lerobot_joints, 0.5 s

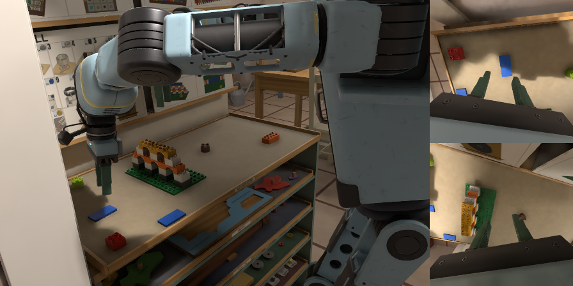R joints 97 29 -86 77 -95 91 -132, 552 -177 1010, 0 0 -100, 0 -100 0, 47. L joints 103 13 -123 62 100 -65 92, 581 157 894, 5 12 -99, 70 -71 -5, 47. Torso joints 500. Base. Camera 106 815 1305, 26 -89 -38, -96 -26 -5
{"right_j1.pos": 96.6, "right_j2.pos": 28.7, "right_j3.pos": -85.7, "right_j4.pos": 77.1, "right_j5.pos": -95.0, "right_j6.pos": 90.8, "right_j7.pos": -131.9, "right_grip.pos": 42, "left_j1.pos": 103.0, "left_j2.pos": 13.1, "left_j3.pos": -122.6, "left_j4.pos": 61.5, "left_j5.pos": 100.1, "left_j6.pos": -65.4, "left_j7.pos": 91.5, "left_grip.pos": 42, "t1.pos": 500.2, "forward.pos": 0.0, "left.pos": 0.0, "turn_left.pos": 0.0}

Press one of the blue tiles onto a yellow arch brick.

{"right_j1.pos": 96.2, "right_j2.pos": 28.5, "right_j3.pos": -85.9, "right_j4.pos": 76.8, "right_j5.pos": -95.0, "right_j6.pos": 90.6, "right_j7.pos": -132.0, "right_grip.pos": 42, "left_j1.pos": 100.7, "left_j2.pos": 9.2, "left_j3.pos": -124.5, "left_j4.pos": 55.3, "left_j5.pos": 100.4, "left_j6.pos": -64.8, "left_j7.pos": 109.5, "left_grip.pos": 42, "t1.pos": 501.4, "forward.pos": 0.0, "left.pos": 0.0, "turn_left.pos": 0.0}
